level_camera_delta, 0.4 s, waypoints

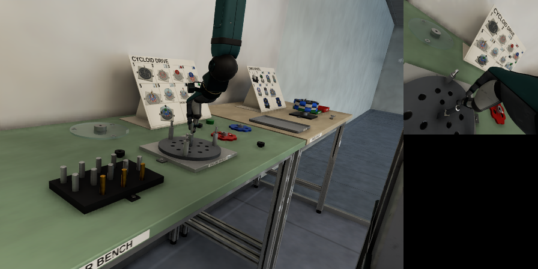R -4 228 877, -2 100 3, -43 -4 90, 1, tips 16 36 125, 16 58 126, 7 45 66. Base. Camera 297, 3 27 96, 99 -12 0

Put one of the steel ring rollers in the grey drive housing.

R499510501500500500499t501504499i501495499m500500500
